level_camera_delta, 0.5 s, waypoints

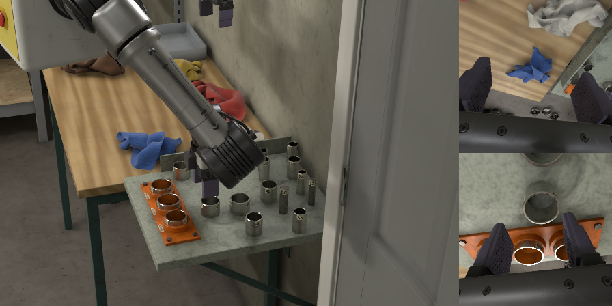R -49 978 1550, 0 100 0, 33 0 -94, 59. L -32 728 2023, 0 100 0, 51 0 -86, 94. Camera 1057, 0 50 87, 100 -1 0

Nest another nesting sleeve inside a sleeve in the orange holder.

R511504495500499500500 L500500500500500500500
